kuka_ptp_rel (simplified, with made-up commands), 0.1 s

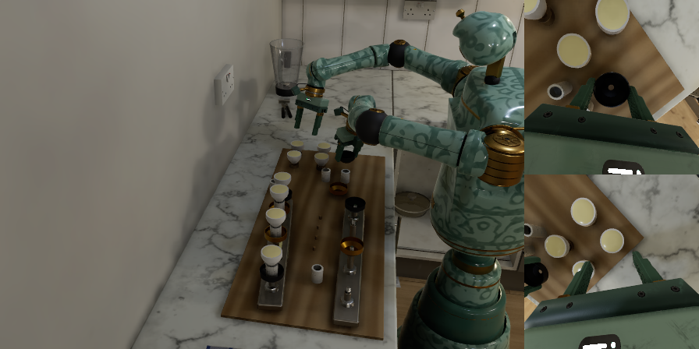R joints 103 51 -105 80 127 -79 -10, 574 -311 1017, 16 25 -96, 84 -54 0, 72. L joints 99 -17 -105 73 106 -73 59, 421 -205 977, 18 -24 -95, -81 -59 -1, 57. Torso joints 358. Base. Camera 373 1375 1821, 18 -84 -51, -98 -20 -1

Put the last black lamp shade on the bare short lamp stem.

L: PTP_REL {A1 2.72, A2 3.38, A3 0.06, A4 5.68, A5 0.31, A6 -0.33, A7 4.95}
L: GRIP(50.5)
